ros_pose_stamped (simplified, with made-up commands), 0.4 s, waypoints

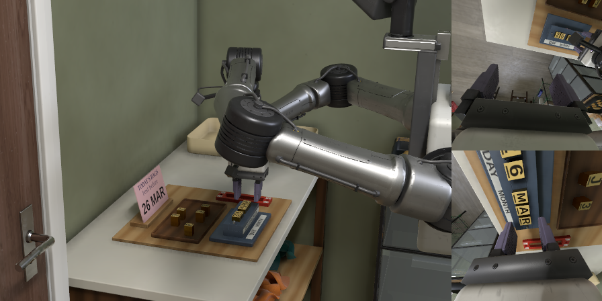R 518 -210 84, 0 0 -100, 100 1 0, 41. L 479 3 297, 0 0 -100, 0 -100 0, 94. Camera 91 1529 815, 25 -91 -32, -96 -27 1
right_pose: {position: {x: 0.5180, y: -0.2098, z: 0.0845}, orientation: {x: 0.704, y: 0.710, z: 0.000, w: 0.000}}
right_gripper: {position: 0.0409}
left_pose: {position: {x: 0.4789, y: 0.0031, z: 0.2970}, orientation: {x: 1.000, y: 0.000, z: 0.000, w: 0.000}}
left_gripper: {position: 0.0940}

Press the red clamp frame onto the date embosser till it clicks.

right_pose: {position: {x: 0.5398, y: -0.2868, z: 0.1045}, orientation: {x: 0.470, y: 0.883, z: 0.001, w: 0.000}}
right_gripper: {position: 0.0639}
left_pose: {position: {x: 0.4790, y: 0.0028, z: 0.2973}, orientation: {x: 1.000, y: 0.000, z: 0.000, w: 0.000}}
